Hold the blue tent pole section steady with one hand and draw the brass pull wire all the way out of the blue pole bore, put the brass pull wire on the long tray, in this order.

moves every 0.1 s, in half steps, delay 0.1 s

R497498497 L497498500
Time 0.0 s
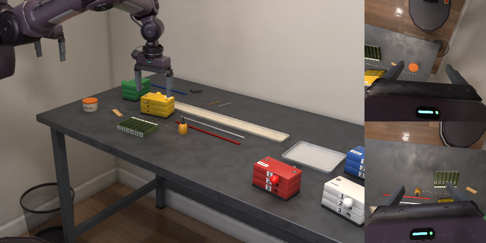C523 R483623610500600500412500548110e452529546 L381608664500600500412500548110e313495659

B502498499
B506493497
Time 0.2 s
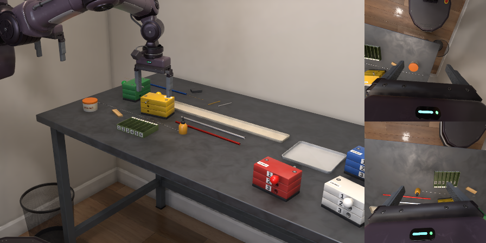C523 R483623610500600500412500548110e452529546 L381608664500600500412500548110e313495659

L498500499 B512485495
B519478492
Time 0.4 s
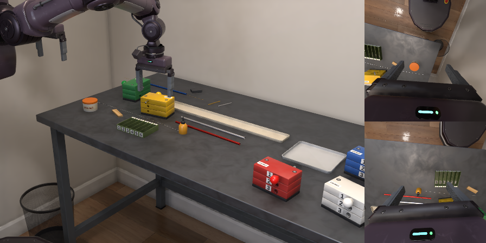C523 R485623609500600500413500549110e454529546 L383608665500600500413500548110e315495659

B525471490
B529465488
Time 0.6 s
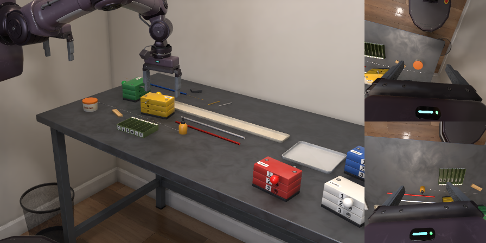C523 R490623609500600500413500549110e460529546 L389608665500600500413500549110e323495660

B533460486
B537455484
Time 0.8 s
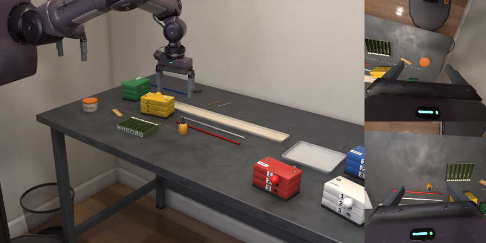C523 R501623608500600500414500551110e469529546 L401608666500600500414500551110e334495663

B539452483
B541450482
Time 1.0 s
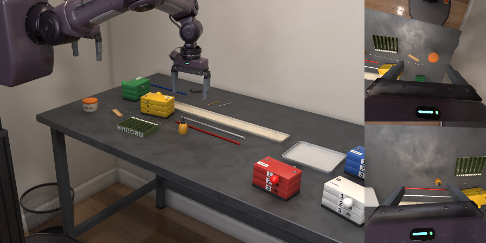C523 R517623606500600500416500554110e480529545 L419608667500600500416500554110e348495665

B542449481
B543448481
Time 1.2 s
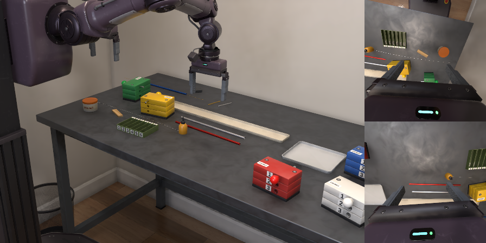C523 R532623603500600500417500556110e493529543 L436608667500600500417500556110e364495667

B542449482
B540451483
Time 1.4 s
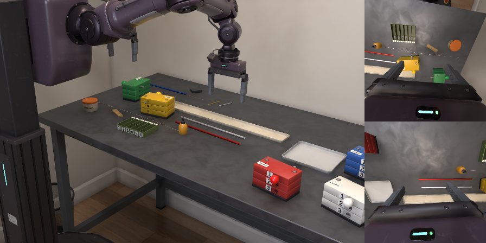C523 R548623600500600500419500558110e506529541 L453608667500600500419500558110e381495669

B538455484
B535458485
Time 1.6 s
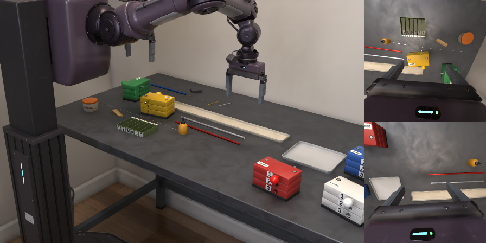C523 R559623598499600500420500560110e519529539 L466608667499600500420500560110e398495670

B531463486
B526469489
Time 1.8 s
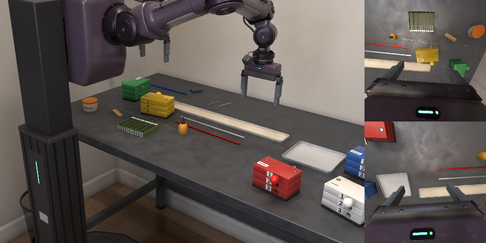C523 R574623594500600500422500562110e530529537 L483608665500600500422500562110e412495671

B521475491
B515482493
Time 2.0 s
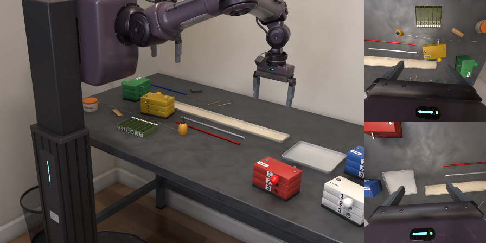C523 R582623592499600500423500564110e538529536 L492608665499600500423499564110e422495672

L494498499 B509489496
hold
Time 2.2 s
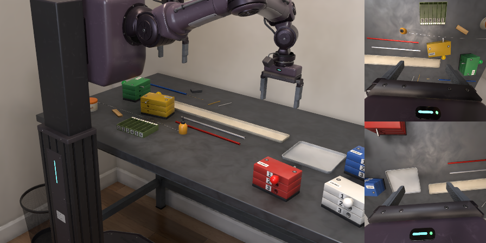C523 R587623591499600500423500564110e543529534 L498608664499600500423499564110e429495672

hold
hold
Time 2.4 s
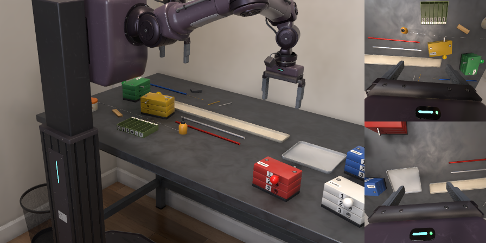C523 R587623591499600500423500564110e545529534 L498608664499600500423500564110e430495672

hold
hold
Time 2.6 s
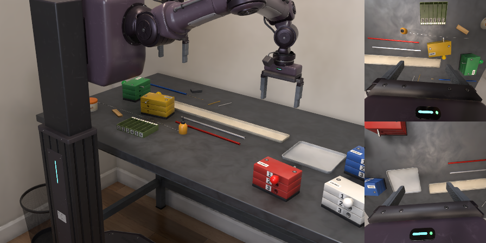C523 R586623591500600500423500564110e545529534 L497608664500600500423500564110e430495672

hold
hold
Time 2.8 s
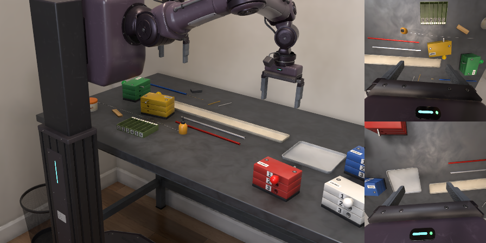C523 R587623591500600500423500564110e545529534 L498608664500600500423500564110e431495672

hold
R495496502501500498497 L495498502500500500497
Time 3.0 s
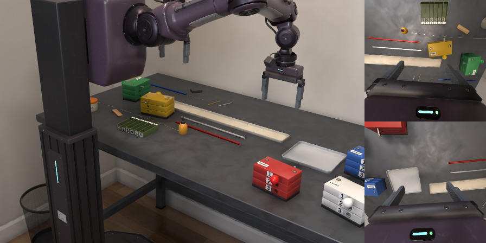C523 R587623591499600500423500564110e545529534 L498608664499600500423500564110e431495672

R496498511503496495500 L491502511500494500500
R495500525507490488491 L488508525500488500491
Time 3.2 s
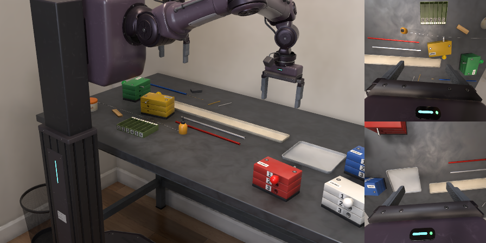C523 R587623591500600500423500564110e545529534 L498608664499600500423500564110e431495672

R492500542511486481500 L483512543500482500500
R491498552514482476493 L476516558500476500483
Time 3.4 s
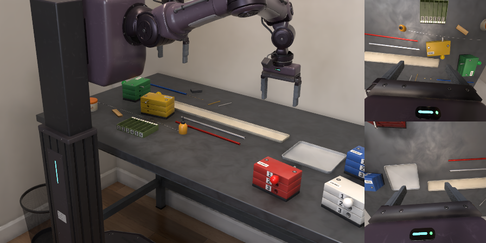C523 R587623595506600504420503560101e544530533 L497609668499600500420499559105e430495673

R490498559515480474500 L471518567501474498500
R492498560516480472494 L469518567501472498493
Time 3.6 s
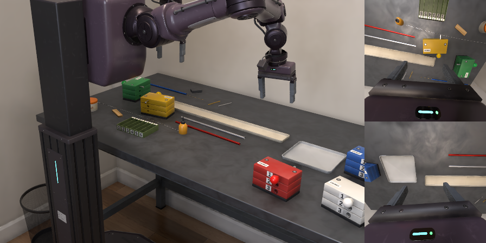C523 R586623601515598510417507555094e544531531 L494611675499600500414500551093e429496676

R492498560516480472500 L471518567500470500500e484522548
R492496560515480474494 L471520567500470500493e482532561
